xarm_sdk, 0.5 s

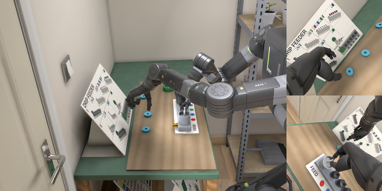R 437 -58 128, 0 0 -100, 92 38 0, 0, tips 15 36 124, 16 55 125, 7 45 62, -10 42 56, -22 42 51. L 636 -54 146, 0 0 -100, -92 39 0, 62, tips 15 -8 125, 24 -85 126, 6 -85 125, -10 -40 66, -21 -39 60. Base. Camera 565 1095 843, 4 -87 -49, -100 -1 -7
right.set_servo_cartesian([436.8, -58.1, 128.4, 179.8, -0.1, 112.4])
right.set_gripper_position(0)
right.move_thumb(15.0, 36.2, 124.1)
right.move_index(16.3, 54.5, 125.1)
right.move_middle(6.6, 45.0, 62.4)
right.move_ring(-10.5, 42.3, 55.9)
right.move_little(-22.0, 42.3, 51.0)
left.set_servo_cartesian([635.8, -53.6, 146.3, -179.8, -0.2, -112.7])
left.set_gripper_position(551)
left.move_thumb(15.1, -8.1, 124.6)
left.move_index(24.0, -85.2, 125.6)
left.move_middle(6.2, -85.4, 125.3)
left.move_ring(-9.8, -40.2, 65.7)
left.move_little(-21.2, -39.4, 59.6)
base.move(0.0, 0.0, 0.0)

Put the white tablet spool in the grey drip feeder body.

right.set_servo_cartesian([436.8, -57.7, 104.4, 179.7, 0.0, 112.3])
right.move_thumb(15.8, 43.9, 121.7)
right.move_index(17.1, 46.9, 122.3)
right.move_middle(6.5, 45.0, 62.2)
right.move_ring(-10.7, 42.6, 55.6)
right.move_little(-21.6, 42.2, 51.0)
left.set_servo_cartesian([635.9, -53.4, 146.3, -179.8, -0.2, -112.7])
left.set_gripper_position(552)
left.move_thumb(15.2, -8.2, 124.6)
left.move_index(24.0, -85.4, 125.6)
left.move_middle(6.1, -86.2, 125.1)
left.move_ring(-9.8, -40.3, 65.4)
left.move_little(-20.9, -39.4, 59.6)
base.move(0.0, 0.2, 0.0)
